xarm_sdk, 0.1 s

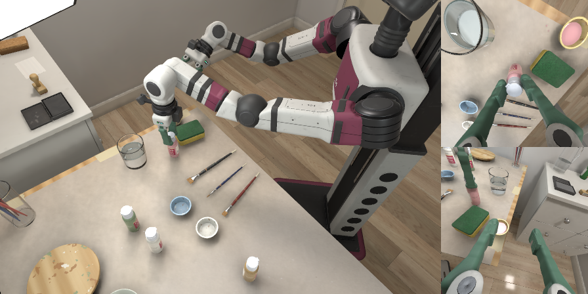R 617 -105 129, 54 65 -53, 76 -65 -1, 60. L 602 120 98, -1 0 -100, -13 -99 0, 25. Camera 381 719 819, 7 -62 -78, -99 -12 1
right.set_servo_cartesian([617.4, -105.2, 128.9, -178.5, -58.0, 48.4])
right.set_gripper_position(508)
left.set_servo_cartesian([601.7, 119.6, 97.7, 179.9, 0.3, -7.3])
left.set_gripper_position(215)

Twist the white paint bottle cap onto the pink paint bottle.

right.set_servo_cartesian([617.4, -104.9, 129.0, -178.6, -58.0, 48.6])
left.set_servo_cartesian([601.9, 119.5, 94.3, 179.9, 0.1, -7.3])
left.set_gripper_position(148)
